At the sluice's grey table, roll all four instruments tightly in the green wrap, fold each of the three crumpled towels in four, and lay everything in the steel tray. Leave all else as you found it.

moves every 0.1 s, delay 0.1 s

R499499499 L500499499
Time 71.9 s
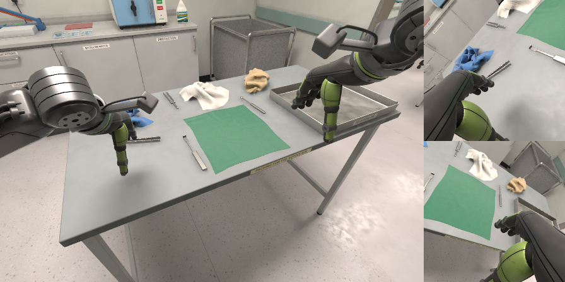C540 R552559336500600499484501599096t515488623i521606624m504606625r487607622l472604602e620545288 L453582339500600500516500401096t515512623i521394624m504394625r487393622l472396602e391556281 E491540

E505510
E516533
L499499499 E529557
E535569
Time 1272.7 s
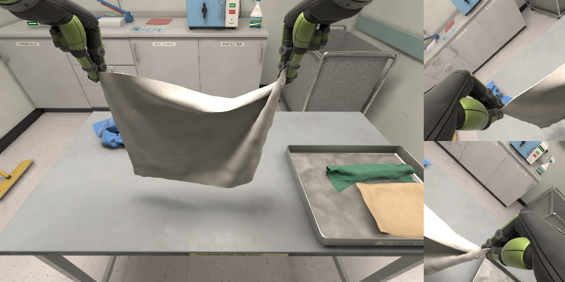C542 R537540338500600500487500599000t515546625i527550626m505550627r490543556l478542551e606524289 L450540340500600501491501400000t515456625i524450626m506453625r490457556l478458551e389526280 E500542

hold
hold
hold
E500506
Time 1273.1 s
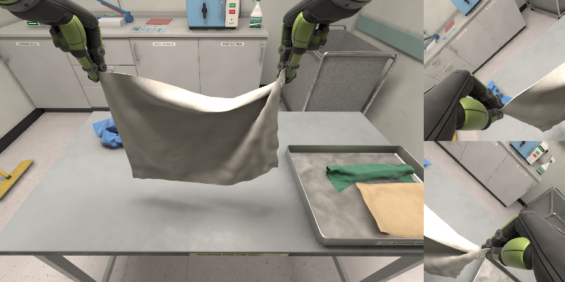C542 R537540338500600500487500599000t515546625i527550626m505550627r490543556l478542551e606524289 L450540340500600501491501400000t515456625i524450626m506453625r490457556l478458551e389526280 E500542

E500525
E500545
E500553
E500541
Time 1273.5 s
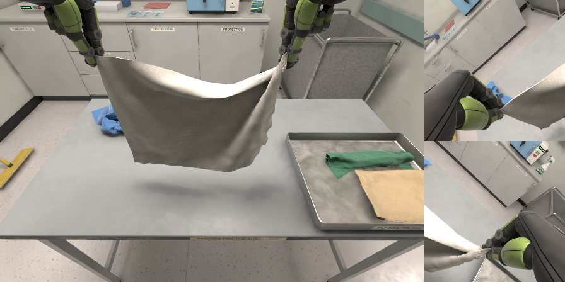C547 R537538339500600500487500599000t515546625i527550626m505550627r490543556l478542551e606523290 L450538341500600501491501400000t515456625i524450626m506453625r490457556l478458551e389525281 E500547

hold
hold
hold
hold
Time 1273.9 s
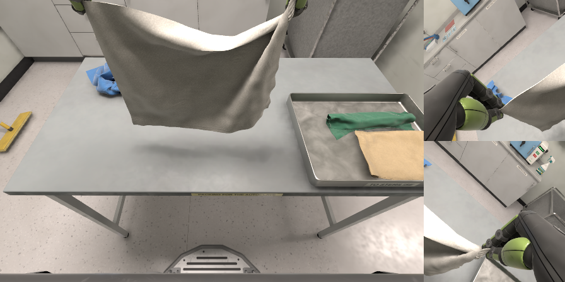C555 R537536341500600500487500599000t515546625i527550626m505550627r490543556l478542551e606520292 L450536343500600501491501400000t515456625i524450626m506453625r490457556l478458551e389522283 E500555

hold
hold
hold
hold
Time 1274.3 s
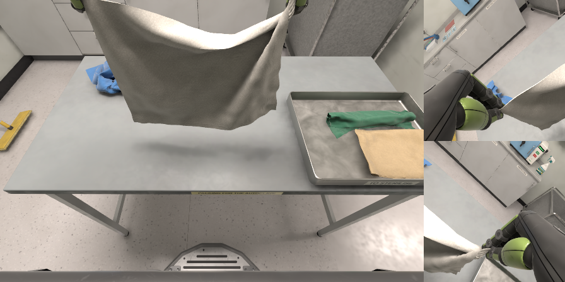C555 R537535341500600500487500599000t515546625i527550626m505550627r490543556l478542551e606520292 L450535343500600501491501400000t515456625i524450626m506453625r490457556l478458551e389522283 E500555

B492500500
B477500500
B462499501
B455499501
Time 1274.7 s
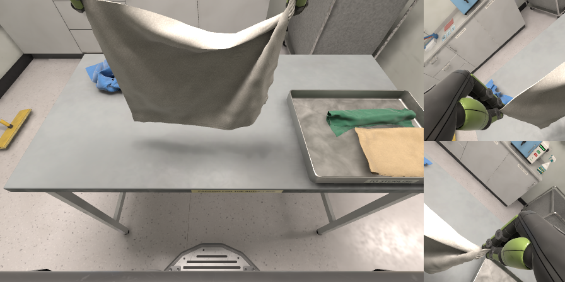C555 R537536341500600500487500599000t515546625i527550626m505550627r490543556l478542551e606520288 L450536342500600500491500400000t515456625i524450626m506453625r490457556l478458551e389522279 E500555

B457499501
B468500501
B486500501
hold
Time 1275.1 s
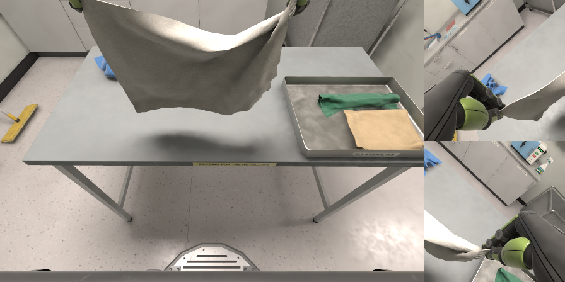C554 R537534341500600502487498599000t515546625i527550626m505550627r490543556l478542551e606520295 L450534343500600502491502400000t515456625i524450626m506453625r490457556l478458551e389522286 E500555

hold
hold
hold
hold
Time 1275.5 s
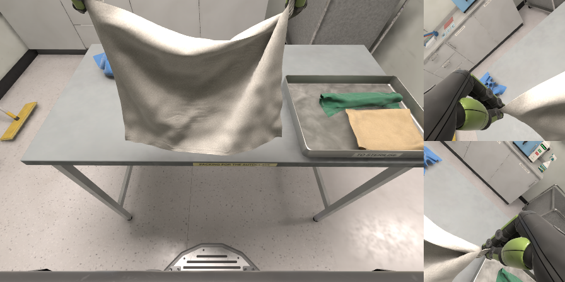C555 R537536341500600499487501599000t515546625i527550626m505550627r490543556l478542551e606520290 L450536343500600500491500400000t515456625i524450626m506453625r490457556l478458551e390522281 E500555

hold
hold
hold
hold
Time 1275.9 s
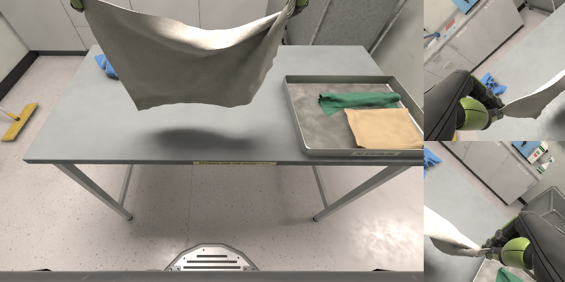C555 R537535341500600501487499599000t515546625i527550626m505550627r490543556l478542551e606520293 L450535343500600501491501400000t515456625i524450626m506453625r490457556l478458551e389522283 E500555

R500499498 L500499498
R501499494 L500499494
R502501490500502500500 L499501490500499500500
R502505486500503500500 L498505486500498500500
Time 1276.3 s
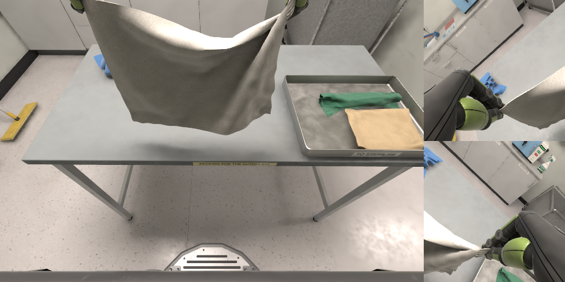C555 R537536341500600500487500599000t515545625i527550626m505550626r490543556l478542551e606520292 L450536342500600501491501400000t515456625i524450626m506453625r490457556l478458551e389522282 E500555

R502508481500504500500 L496508482500498500500
R503510476500505500500 L496510477500497500500
R504512473500505500500 L495511473500496500500
R504513472500505500500 L495512472500497500500
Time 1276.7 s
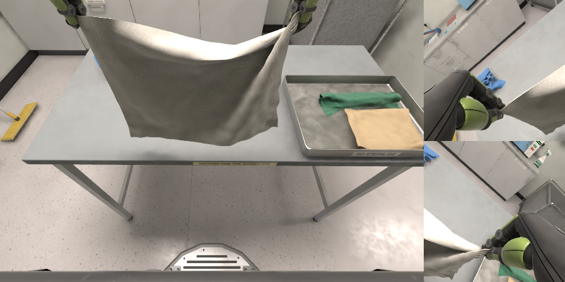C555 R538539333500600501493499600000t515545625i527550626m505550626r490543556l478542551e609521290 L448539335500600501494501400000t515456625i524450626m506453625r490457556l478458551e386524279 E500555

R503514473500505500500 L496514473500497500500
R502516474 L497516475
R502519476499502500500 L498518476499499500500
R501521478 L500520478
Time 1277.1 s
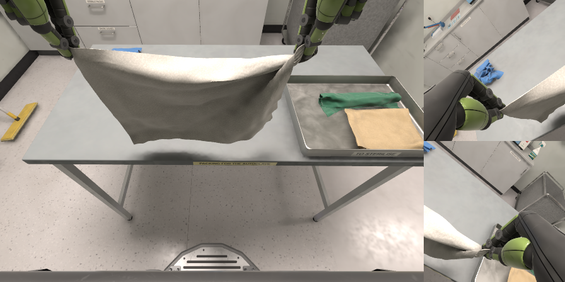C555 R539546322500600501499499600000t515546625i527550626m505550626r490543556l478542551e612522287 L447546324500600501499501400000t515456625i524450626m506453625r490457556l478458551e381528273 E500555

R500522481e506503495 L500522481
R500524485 L500524485
R500526488500500500500 L500526488e493509489
R501528493 L501527493
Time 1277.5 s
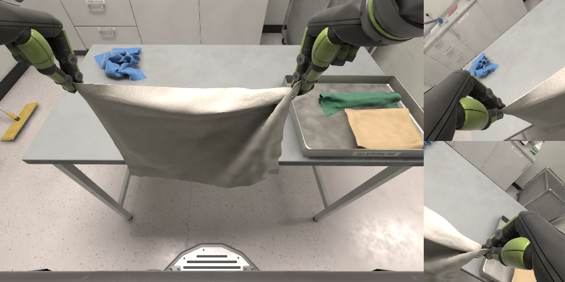C555 R539556314500600501500499600000t515546625i527550626m505550626r490543556l478542551e615524285 L446556316500600501499501400000t515456625i524450626m506453625r490457556l478458551e377532268 E500555

R501528497 L501527496
R501526499 L501525499
R500522500 L500522500
R500515500 L500515500
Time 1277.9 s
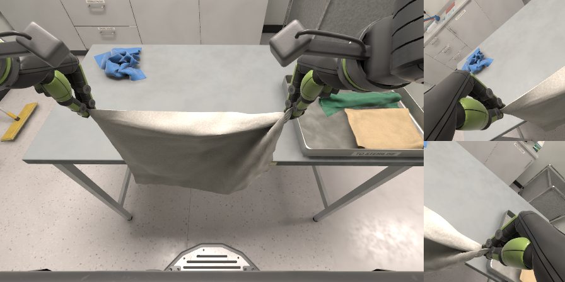C555 R540568312500600501500499600000t515546625i527550626m505550626r490543556l478542551e616529286 L446568314500600500499500400000t515456625i524450626m506453625r490457556l478458551e375537266 E500555

R500509500 L500508500
L500503500
hold
R501499499
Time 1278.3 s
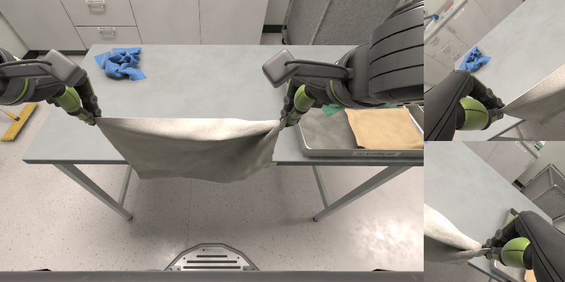C555 R539573312500600500500500600000t515546625i527550626m505550626r490543556l478542551e617532287 L446573314500600500499500400000t515456625i524450626m506453625r490457556l478458551e374539265 E500555

hold
hold
hold
hold
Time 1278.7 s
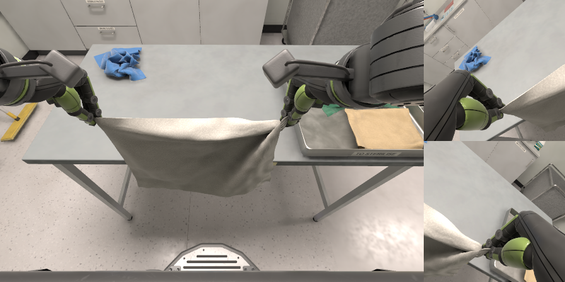C555 R540573312500600500500500600000t515546625i527550626m505550627r490543556l478542551e617532287 L446573314500600500499500400000t515456625i524450626m506453625r490457556l478458551e374539265 E500555

R500500502 L500500501
R501501506 L500500505
R501501512 L501501512
R502501517 L501501518
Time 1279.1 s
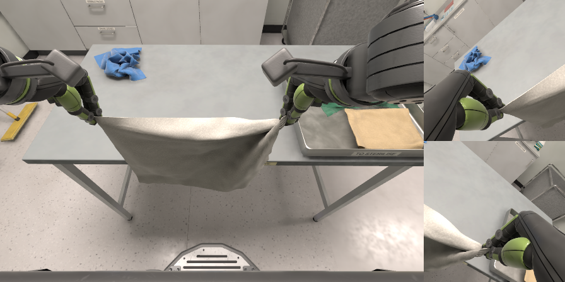C555 R540573314500600501500499600000t515545625i527550626m505550627r490543556l478542551e617533287 L446573315500600500499500400000t515456625i524450626m506453625r490457556l478458551e375539266 E500555

R502502523 L500502522
R502502526 L500502525
R501503527 L500502527e505498511
R501503527e497502504 L500503527
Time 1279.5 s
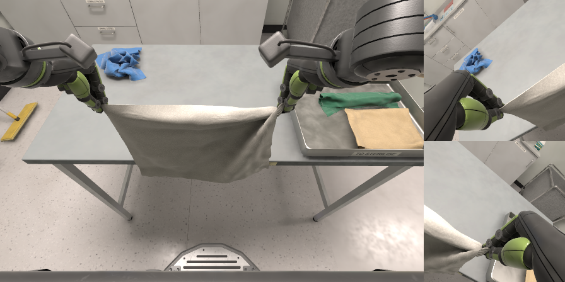C555 R540574323500600500500500600000t515546625i527550626m505550627r490543556l478542551e616535288 L446574325500600500499500400000t515456625i524450626m506453625r490457556l478458551e376539270 E500555

R501503527501501500500 L500503527
R501503527 L501503527
R501504527 L501504527
R502504527 L500504527
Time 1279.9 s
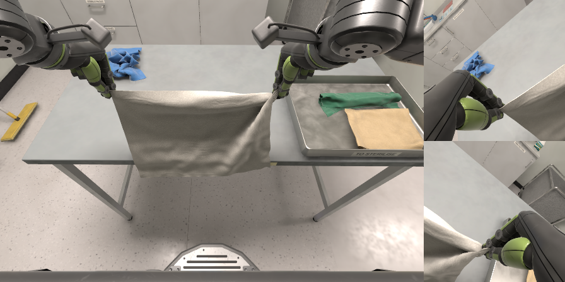C555 R540576336500600500501500600000t515546625i527550626m505550627r490543556l478542551e615537291 L446576337500600500499500400000t515456625i525450626m506453625r490457556l478458551e379539276 E500555

R501505526 L501504527
R501505526 L501504526
R501505527 L501505526
R501506526e493502507 L500506526
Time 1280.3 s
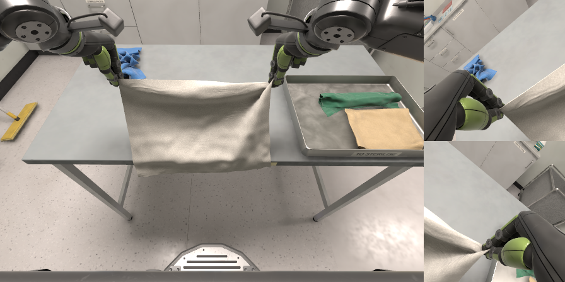C555 R540579348500600500501500600000t515546625i527550626m505550627r490543556l478542551e612539294 L446579349500600500499500400000t515456625i525450626m506453625r490457556l478458551e383540281 E500555

R501507526 L500507526
R501507526 L501507526e510501513
R501508526 L501508526e511499513
R501509526 L501508526
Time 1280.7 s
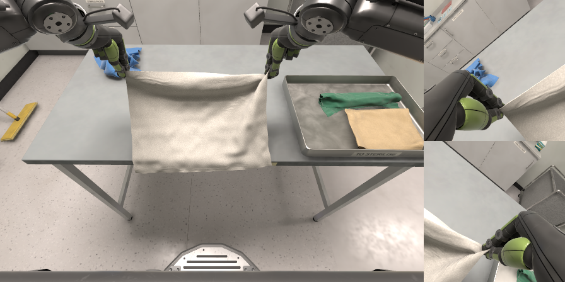C555 R541582360500600500501500600000t515546625i527550626m505550627r490543556l478542551e608541297 L446582361500600500499500400000t515456625i525450626m506453625r490457556l478458551e387541287 E500555

R501509525 L501509525
R501510524 L501510525
R501511524 L500511524
R501511524 L500511523
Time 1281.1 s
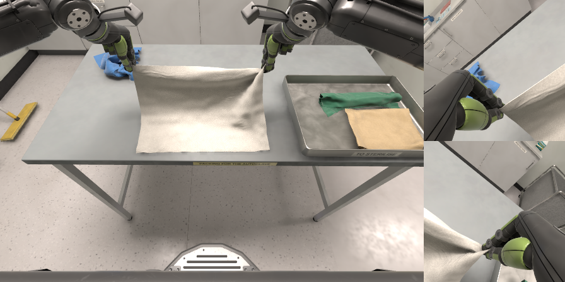C555 R541587371500600500501500600000t515546625i527550626m505550627r490543556l478542551e604543301 L446587373500600500499500400000t515456625i525450626m506453625r490457556l478458551e393542293 E500555

R500510521 L500509521
R501508517 L501507518
R501505512e493500504 L501505512
R501503507 L501503507
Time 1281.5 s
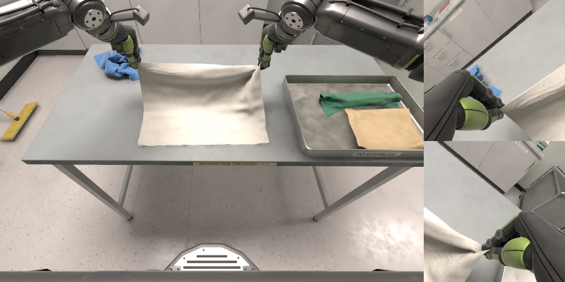C555 R541591381500600500501500600000t515546625i527550626m505550627r490543556l478542551e599546304 L446591383500600500499500400000t515456625i525450626m506453625r490457556l478458551e398544298 E500555

R500500502 L500500502501499500500
hold
hold
hold
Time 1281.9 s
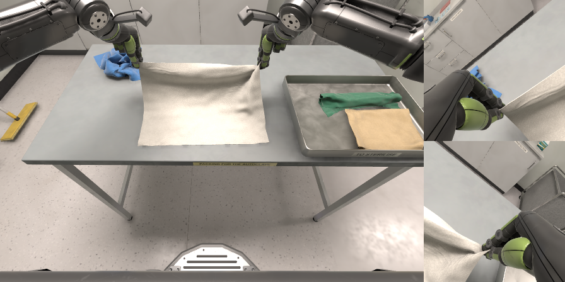C555 R541593383500600501501499600000t515546625i527550626m505550627r490543556l478542551e598546305 L446593385500600501500501400000t515456625i525450626m506453625r490457556l478458551e399545299 E500555

hold
hold
hold
L500499499
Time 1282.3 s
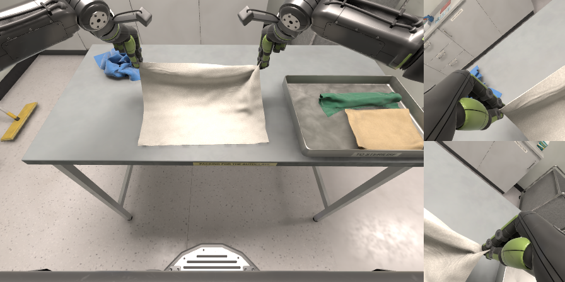C555 R541593383500600501501499600000t515545625i527550626m505550627r490543556l478542551e598546305 L446593385500600501500501400000t515456625i525450626m506453625r490457556l478458551e399545299 E500555

hold
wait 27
R501500497501498500500 L501500497501501500500
R501501495501496500500 L501501494
R501504491502494499500 L501503490502502500500
